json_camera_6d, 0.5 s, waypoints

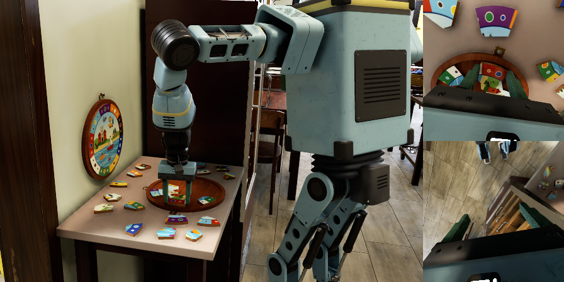R 335 -219 1549, -4 95 30, -85 13 -52, 110. L -109 183 1214, -4 95 30, -99 -7 8, 58. Base. Camera 569, 4 -95 -30
{"right": {"position": [0.335, -0.219, 1.549], "rotation": [0.532, 0.271, -0.802, -0.846, 0.129, -0.518], "gripper": 0.110}, "left": {"position": [-0.109, 0.183, 1.214], "rotation": [-0.097, 0.291, -0.952, -0.995, -0.065, 0.081], "gripper": 0.058}, "base": [0.000, 0.000, 0.000]}

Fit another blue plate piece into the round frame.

{"right": {"position": [0.335, -0.219, 1.549], "rotation": [0.532, 0.271, -0.802, -0.846, 0.129, -0.518], "gripper": 0.110}, "left": {"position": [-0.109, 0.187, 1.215], "rotation": [-0.097, 0.291, -0.952, -0.995, -0.065, 0.081], "gripper": 0.056}, "base": [0.000, 0.000, 0.000]}
